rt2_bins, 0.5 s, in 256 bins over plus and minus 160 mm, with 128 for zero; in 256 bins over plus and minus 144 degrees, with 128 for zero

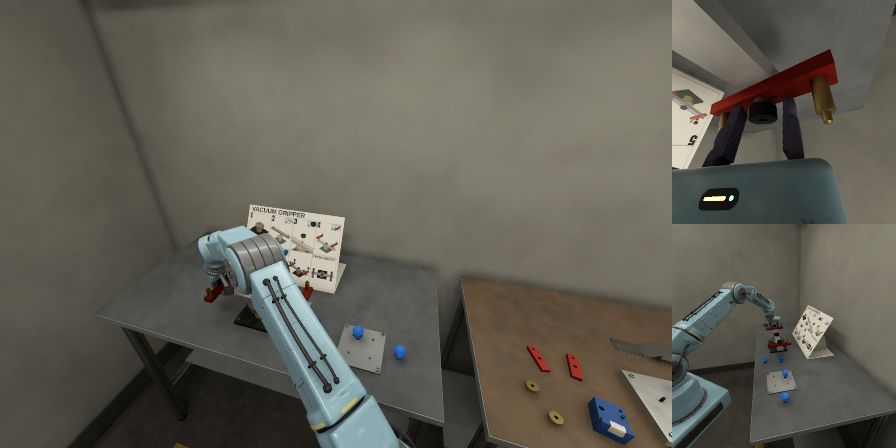R 793 39 127, 35 12 -93, -32 95 0, 44. Base. Camera 11 129 747, 68 -54 -50, -62 -79 0

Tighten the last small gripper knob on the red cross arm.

0 120 119 128 128 128 166 99 128 128 128
